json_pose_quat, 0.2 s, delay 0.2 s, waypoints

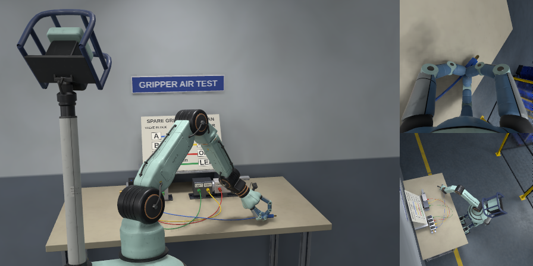R 257 -567 21, -12 -67 -73, -92 -21 34, 1, tips 0 -10 133, 6 3 130, -8 6 133. Base. Camera -1301 69 804, 95 -20 -24, -21 -98 0
{"arm": {"position": [0.257, -0.567, 0.021], "rotation": [0.331, 0.763, -0.534, 0.155], "gripper": 0.001, "thumb": [0.000, -0.010, 0.133], "index": [0.006, 0.003, 0.130], "middle": [-0.008, 0.006, 0.133]}, "base": [0.000, 0.000, 0.000]}

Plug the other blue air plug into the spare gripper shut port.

{"arm": {"position": [0.263, -0.565, 0.044], "rotation": [0.321, 0.794, -0.487, 0.174], "gripper": 0.000, "thumb": [0.000, -0.006, 0.130], "index": [0.004, 0.002, 0.129], "middle": [-0.003, 0.002, 0.129]}, "base": [-0.001, -0.001, 0.000]}
